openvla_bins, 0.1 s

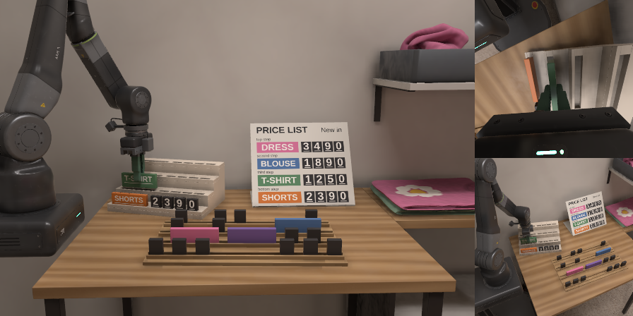R -286 53 1384, 2 98 20, 29 -20 94, 11. Base. Camera 1225, -1 -98 -20

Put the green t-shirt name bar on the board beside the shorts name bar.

127 128 128 128 128 128 0 128 128 128
